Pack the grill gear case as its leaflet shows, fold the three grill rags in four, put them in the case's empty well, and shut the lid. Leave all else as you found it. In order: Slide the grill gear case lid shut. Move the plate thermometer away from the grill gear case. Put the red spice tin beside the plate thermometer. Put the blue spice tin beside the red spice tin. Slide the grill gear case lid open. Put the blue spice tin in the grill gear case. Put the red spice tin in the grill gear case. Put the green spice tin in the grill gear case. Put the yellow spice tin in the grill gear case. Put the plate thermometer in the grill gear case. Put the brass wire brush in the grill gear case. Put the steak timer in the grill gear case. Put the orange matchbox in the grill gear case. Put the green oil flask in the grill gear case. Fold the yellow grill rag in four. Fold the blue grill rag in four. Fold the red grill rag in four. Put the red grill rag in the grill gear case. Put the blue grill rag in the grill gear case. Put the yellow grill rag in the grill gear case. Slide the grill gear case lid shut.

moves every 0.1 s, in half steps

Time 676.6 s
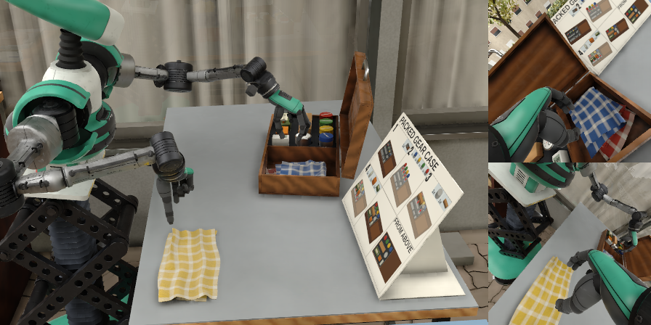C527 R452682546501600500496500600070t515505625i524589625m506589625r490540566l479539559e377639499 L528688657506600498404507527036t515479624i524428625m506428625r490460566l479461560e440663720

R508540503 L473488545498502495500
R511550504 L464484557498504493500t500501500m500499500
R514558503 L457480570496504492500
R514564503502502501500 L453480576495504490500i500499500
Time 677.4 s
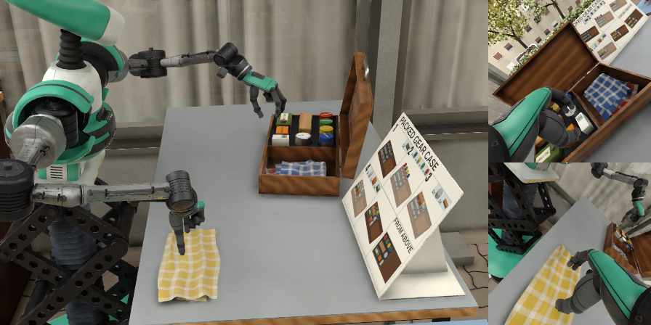C527 R456705547499600501497499600070t515505625i524589625m506589625r490540566l479539559e384640499 L512680684519598493407520531039t515480624i524426625m506426625r490460566l479461560e414659745

R504534500 L451478580495504490500
R502528501 L451476580495504490500t500501500m500499500
R502524501 L451476580497504490500
R502522501 L454478579496504492500
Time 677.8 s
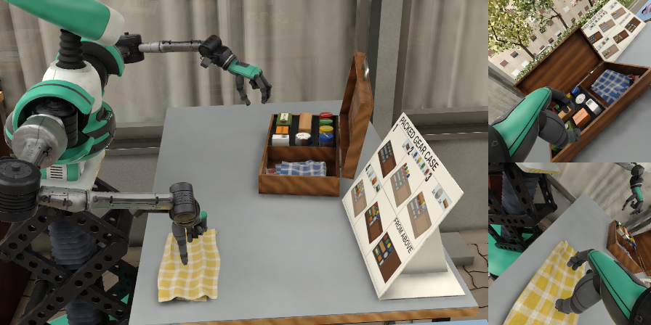C527 R457712547500600501497499600070t515505625i524589625m506589625r490540566l479539559e386640499 L502676700527596490410529533041t515481624i524425625m506425625r490460566l479461560e394646754

R500522500 L459482570496504492500
R500524500 L465484560496502492500
R500522500 L473490543498502495500
R500518500 L483492530
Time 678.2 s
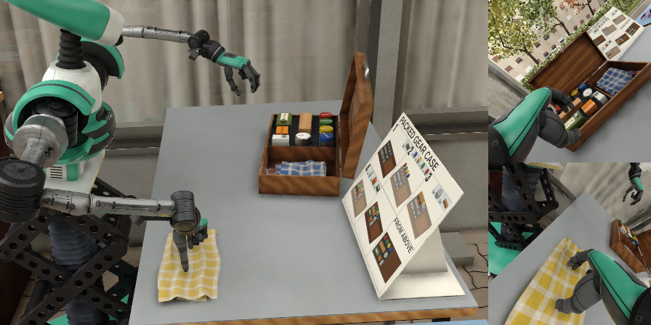C527 R457717547500600501497499600070t515505625i524589625m506589625r490540566l479539559e388641499 L495672713532594488412534534041t515481624i524425625m506425625r490460566l479461560e379632755

R500510500 L493496514498502499500
R500504500
L500500500500500500500
hold
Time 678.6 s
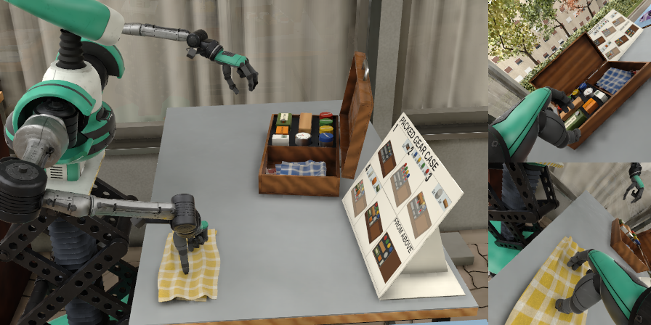C527 R457718547500600501497499600070t515505625i524589625m506589625r490540566l479539559e388641499 L494672714532594487413535534041t515481624i524425625m506425625r490460566l479461560e378630755

hold
hold
R500502500
R500504500
R500506500
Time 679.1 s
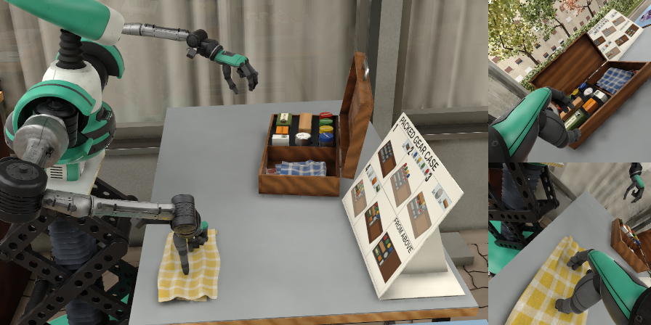C527 R457718547500600501497499600070t515505625i524589625m506589625r490540566l479539559e388641499 L494672714532594487413534534041t515481624i524425625m506425625r490460566l479461560e378630755

R500504500
R500504500
R500506500
R500504500
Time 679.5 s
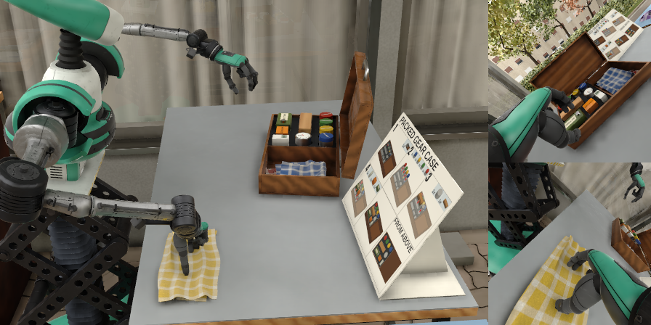C527 R457719547500600501497499600070t515504624i524589625m506589625r490540566l479539559e389641499 L494672714532594487413534534041t515481624i524425625m506425625r490460566l479461560e378630755

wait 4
Rt500505500i500495500m500495500
hold
Ri500495500m500495500
Rt500505500i500495500m500495500
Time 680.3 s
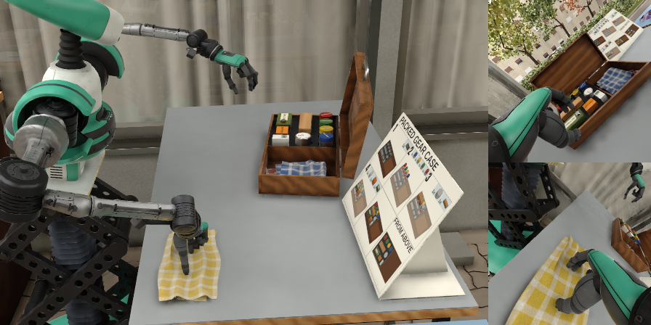C527 R457719547500600501497499600064t515506624i524585625m506585625r490540566l479539559e389641499 L494672714532594487413534534041t515481624i524425625m506425625r490460566l479461560e378630755

Rt500505500i500495500m500495500
Rt500505500i500495500m500495500
Rt500505500i500495500m500495500
Rt500506500i500495500m500495500
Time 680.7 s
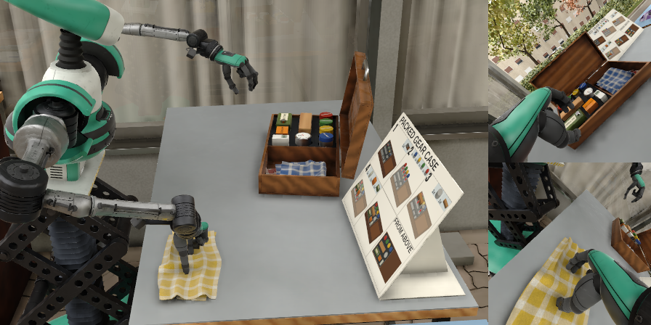C527 R457719547500600501497499600057t515508624i524580625m506580625r490540566l479539559e389641499 L494672714532594487413534534041t515481624i524425625m506425625r490460566l479461560e378630755

Ri500495500m500495500
Rt500506500i500495500m500495500
Rt500506500i500495500m500496500
Ri500495500m500496500
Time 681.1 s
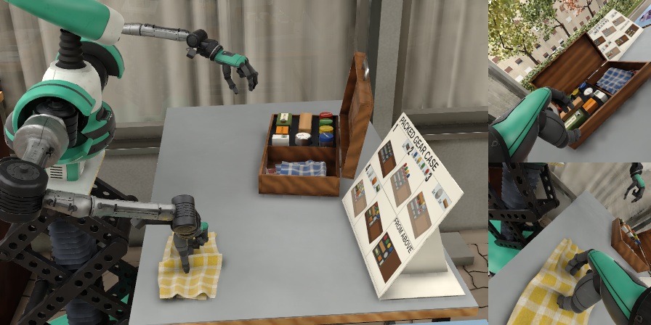C527 R457719547500600501497499600048t515512624i524575625m506574625r490540566l479539559e389641499 L494672714532594487413534534041t515481624i524425625m506425625r490460566l479461560e378630755

Rt500505500i500495500m500496500
Rt500505500i500495500m500496500
Rt500505500i500495500m500496500
Rt500506500i500495500m500496500
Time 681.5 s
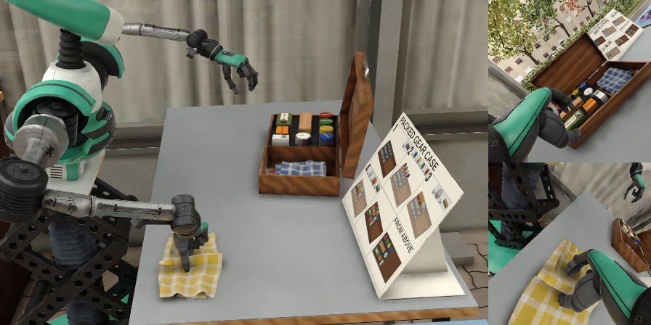C527 R457719547500600501497499600040t514515624i524570625m506570625r490540566l479539559e389641499 L494672714532594487413534534041t515481624i524425625m506425625r490460566l479461560e378630755

Ri500495500m500496500
Rt501506500i500495500m500496500
Rt501506500i500495500m500496500
Ri500494500m500496500
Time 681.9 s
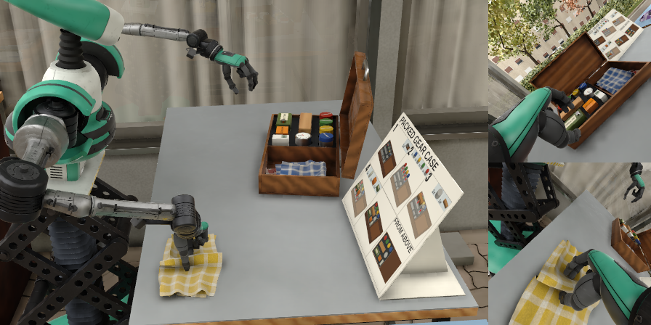C527 R457719547500600501497499600030t515520624i524565626m506565625r490540566l479539559e389641499 L494672714532594487413534534041t515481624i524425625m506425625r490460566l479461560e378630755

Rt500506500i500494500m500496500
R498504499t500506500i500494500m500495500
Rt500506500i500494500m500495500
Rt500506500i500494500m500495500
